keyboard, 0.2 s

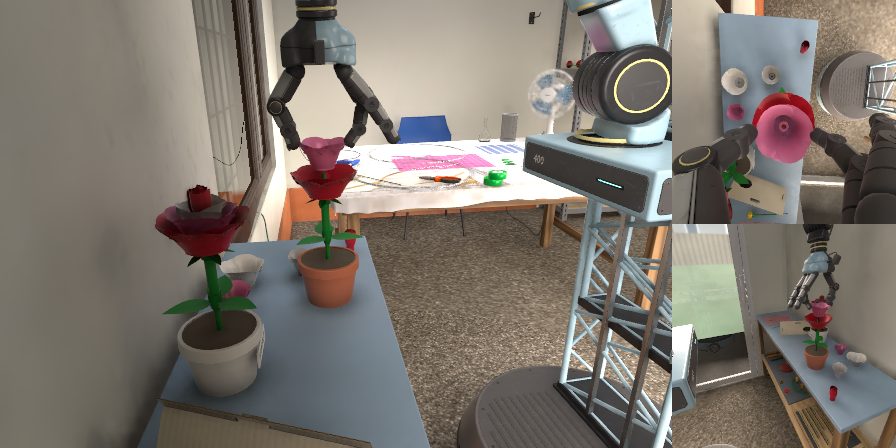R -28 113 739, -1 99 14, 100 1 6, 71, tips 0 -48 176, 30 113 166, 0 46 178, -30 113 167. Camera 1213, -1 34 94, 100 4 0

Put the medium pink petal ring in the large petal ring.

> f8 x15 thumb 0 1 0 middle 0 -1 0
